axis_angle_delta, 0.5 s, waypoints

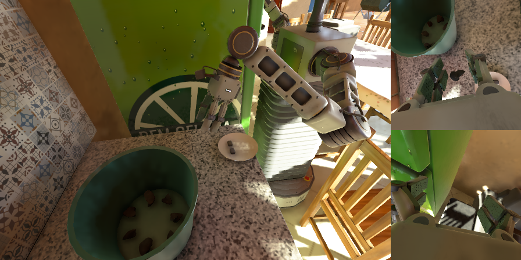R 315 -664 454, 77 17 -61, 24 -97 3, 112. L 619 507 280, 44 15 -89, 16 -98 -9, 51. Camera 655 942 613, 1 -77 -64, -99 7 -10

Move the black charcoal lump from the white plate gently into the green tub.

right position: 0.0 0.0 0.0; rotation: -0.11 -0.89 0.45 0.1
left position: 15.6 13.4 1.8; rotation: 0.44 -0.68 0.58 10.0; gripper: 4.5
